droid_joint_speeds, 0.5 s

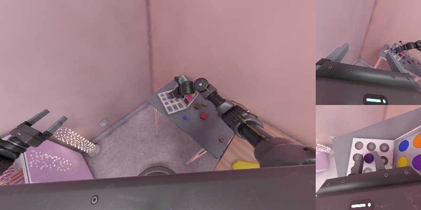R joints 48 22 -45 77 -54 -37 -116, 681 -130 49, 51 37 -77, 59 -81 0, 30. L joints -27 30 56 132 -54 9 -116, 391 435 255, 91 -41 -7, -40 -91 9, 110. Torso joints 740. Camera 125 -4 648, 61 -3 -79, -6 -100 0

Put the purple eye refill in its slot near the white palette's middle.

[-0.05, -0.03, 0.02, -0.05, 0.07, 0.00, -0.10, 0.82, 0.00, 0.00, 0.00, 0.00, 0.00, 0.00, 0.00, 0.00, -0.001]
